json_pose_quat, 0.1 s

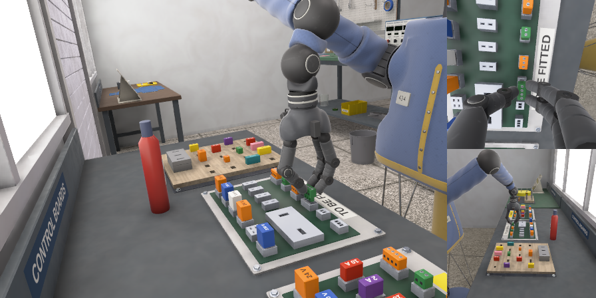R 603 188 1005, -3 0 -100, -100 -6 3, 11, tips 0 -16 175, 15 17 177, -15 17 177. Base. Camera 932 838 1330, -21 -93 -30, -96 25 -11
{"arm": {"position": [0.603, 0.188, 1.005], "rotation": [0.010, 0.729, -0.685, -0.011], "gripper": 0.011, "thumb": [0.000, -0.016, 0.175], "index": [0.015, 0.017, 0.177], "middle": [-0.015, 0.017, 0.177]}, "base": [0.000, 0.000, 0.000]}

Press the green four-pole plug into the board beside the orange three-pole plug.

{"arm": {"position": [0.603, 0.188, 1.004], "gripper": 0.000, "thumb": [0.000, 0.009, 0.163], "index": [0.015, -0.003, 0.169], "middle": [-0.015, -0.002, 0.169]}}
